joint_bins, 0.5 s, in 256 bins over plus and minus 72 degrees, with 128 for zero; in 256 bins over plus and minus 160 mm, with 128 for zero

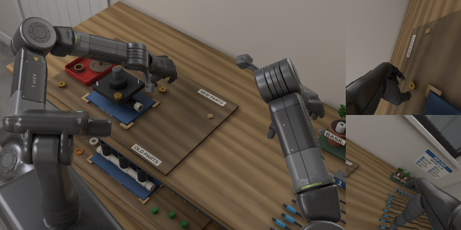R joints 117 27 -76 85 -103 96 -124, 543 -99 330, 0 0 -100, 100 0 0, 96, tips 15 -12 123, 21 106 124, 4 106 125, -13 107 122, -28 104 102. L joints -48 129 26 90 77 -27 22, 588 427 60, 13 35 -93, -94 34 0, 21, tips 15 -22 125, 15 -72 125, 6 -43 74, -10 -41 66, -21 -39 59. Torso joints 255. Base. Camera -89 -452 1061, 44 53 -72, 77 -64 0

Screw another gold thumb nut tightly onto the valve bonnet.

128 128 128 128 128 128 128 255 128 128 128 128 128 128 128 128 128 128 128 128 128 128 128 121 128 129 127 117 132 138 55 128 128 128 128 128 128 128 128 128 128 128 128 128 128 128 128 128 128 128
